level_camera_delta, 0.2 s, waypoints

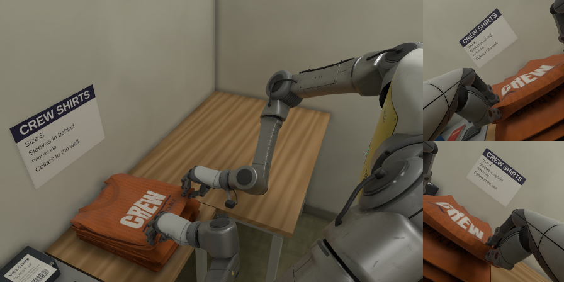R -84 743 780, -51 83 20, -77 -55 32, 3, tips 16 37 135, 26 55 136, 6 57 137, -11 54 132. L -157 741 600, -51 83 21, 77 55 -32, 2, tips 17 -39 135, 26 -57 136, 10 -58 137, -11 -53 132. Base. Camera 854, 0 56 83, 100 0 0

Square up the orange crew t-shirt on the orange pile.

R501500500500500501497t507545476i492474486m500485492r500497499 L501501499500500501498t507455475i493526487m495516491r500500500 B500500500
